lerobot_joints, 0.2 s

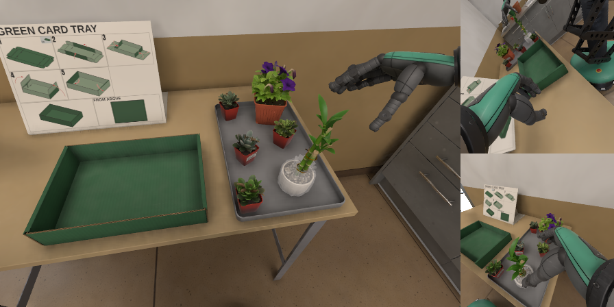R joints 14 48 28 116 91 -87 19, 438 -307 1051, -3 63 -78, 98 16 9, 96, tips 15 -11 123, 21 105 125, 4 106 125, -13 106 121, -27 102 103. L joints 70 61 -38 52 105 -111 -96, 483 471 964, 0 -7 -100, 2 100 -7, 37, tips 15 -21 124, 21 -73 126, 4 -73 125, -12 -73 121, -27 -75 109. Torso joints 233. Base. Head -10 40. Camera 142 -15 1283, 66 -13 -74, -17 -99 2
{"right_j1.pos": 13.8, "right_j2.pos": 48.2, "right_j3.pos": 28.2, "right_j4.pos": 116.0, "right_j5.pos": 90.8, "right_j6.pos": -87.4, "right_j7.pos": 19.1, "right_grip.pos": 100, "right_thumb_x.pos": 15.1, "right_thumb_y.pos": -11.2, "right_thumb_z.pos": 122.9, "right_index_x.pos": 21.4, "right_index_y.pos": 104.5, "right_index_z.pos": 124.6, "right_middle_x.pos": 4.1, "right_middle_y.pos": 106.2, "right_middle_z.pos": 124.6, "right_ring_x.pos": -12.8, "right_ring_y.pos": 105.5, "right_ring_z.pos": 121.0, "right_little_x.pos": -27.4, "right_little_y.pos": 102.1, "right_little_z.pos": 103.4, "left_j1.pos": 69.7, "left_j2.pos": 60.8, "left_j3.pos": -38.3, "left_j4.pos": 52.4, "left_j5.pos": 104.8, "left_j6.pos": -111.2, "left_j7.pos": -96.2, "left_grip.pos": 38, "left_thumb_x.pos": 15.1, "left_thumb_y.pos": -20.8, "left_thumb_z.pos": 124.2, "left_index_x.pos": 21.1, "left_index_y.pos": -72.8, "left_index_z.pos": 125.5, "left_middle_x.pos": 4.2, "left_middle_y.pos": -72.6, "left_middle_z.pos": 125.4, "left_ring_x.pos": -12.5, "left_ring_y.pos": -73.2, "left_ring_z.pos": 121.5, "left_little_x.pos": -27.3, "left_little_y.pos": -75.2, "left_little_z.pos": 109.4, "t1.pos": 233.3, "forward.pos": 0.0, "left.pos": 0.0, "turn_left.pos": 0.0, "pan.pos": -9.9, "tilt.pos": 40.1}

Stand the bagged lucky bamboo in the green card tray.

{"right_j1.pos": 4.0, "right_j2.pos": 40.5, "right_j3.pos": 32.6, "right_j4.pos": 120.1, "right_j5.pos": 85.1, "right_j6.pos": -83.8, "right_j7.pos": 20.2, "right_grip.pos": 100, "right_thumb_x.pos": 15.6, "right_thumb_y.pos": -14.4, "right_thumb_z.pos": 121.4, "right_index_x.pos": 21.4, "right_index_y.pos": 108.4, "right_index_z.pos": 122.6, "right_middle_x.pos": 4.1, "right_middle_y.pos": 109.1, "right_middle_z.pos": 123.8, "right_ring_x.pos": -12.8, "right_ring_y.pos": 109.8, "right_ring_z.pos": 120.0, "right_little_x.pos": -27.8, "right_little_y.pos": 105.7, "right_little_z.pos": 100.9, "left_j1.pos": 69.6, "left_j2.pos": 60.9, "left_j3.pos": -38.2, "left_j4.pos": 52.5, "left_j5.pos": 104.8, "left_j6.pos": -111.2, "left_j7.pos": -96.1, "left_grip.pos": 39, "left_thumb_x.pos": 15.2, "left_thumb_y.pos": -20.7, "left_thumb_z.pos": 124.2, "left_index_x.pos": 21.0, "left_index_y.pos": -72.3, "left_index_z.pos": 125.6, "left_middle_x.pos": 4.2, "left_middle_y.pos": -73.0, "left_middle_z.pos": 125.3, "left_ring_x.pos": -12.2, "left_ring_y.pos": -73.0, "left_ring_z.pos": 121.4, "left_little_x.pos": -27.3, "left_little_y.pos": -75.0, "left_little_z.pos": 109.1, "t1.pos": 233.3, "forward.pos": 0.0, "left.pos": -0.1, "turn_left.pos": 0.0, "pan.pos": -9.9, "tilt.pos": 40.1}
